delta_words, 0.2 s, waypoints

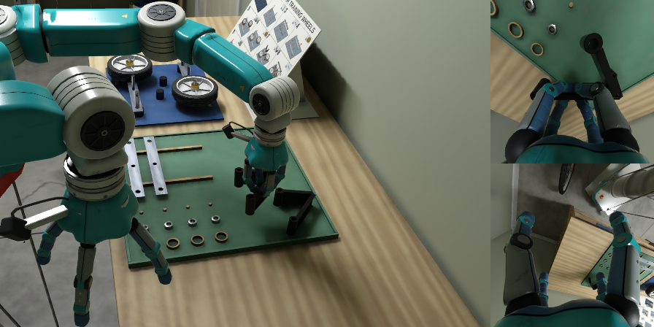R -123 503 438, -1 100 0, 12 0 99, 126, tips 0 -73 123, 72 0 123, 0 72 123, -72 0 123. L 95 717 850, 0 100 0, -27 0 96, 1, tips 0 7 122, 7 0 123, 0 -8 122, -8 0 122. Base. Camera 1677, 5 61 79, 100 -9 0

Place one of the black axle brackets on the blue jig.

R right 0 L left 10 up 25 away 25 cw 8 close 1t500480486i470501476m501527478r527501479 B500500500
